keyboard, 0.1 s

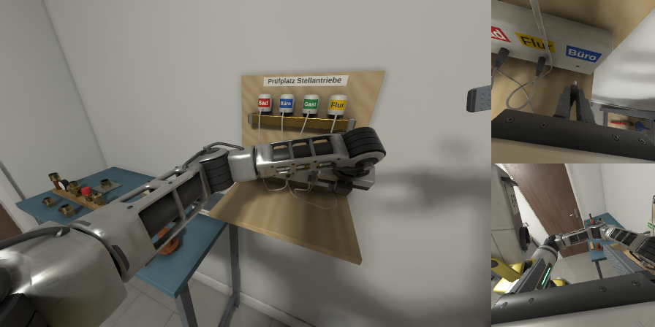R 200 -2 100, -93 25 26, 30 13 94, 110. L 262 263 408, 24 79 57, 92 0 -39, 12. Base. Camera 341, 0 41 91, 100 0 0

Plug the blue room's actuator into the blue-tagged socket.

L> d1 w1 x12
